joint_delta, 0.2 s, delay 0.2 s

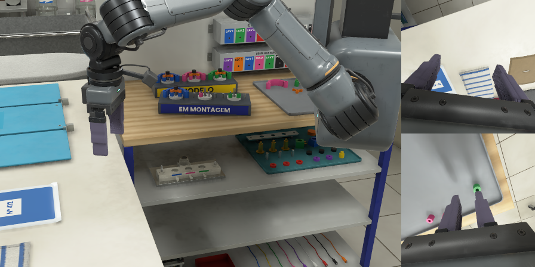R joints 42 140 -115 88 -30 37 -50, -165 -741 62, 0 1 -100, -99 -17 0, 27. L joints 138 -6 126 78 74 53 -153, 528 415 306, 0 0 -100, 0 100 0, 94. Torso joints 380. Base. Camera 190 1344 770, 14 -90 -42, -99 -17 2

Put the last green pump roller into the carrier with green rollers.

R524499477472496504483500 L500500500500500500500500 B500500500
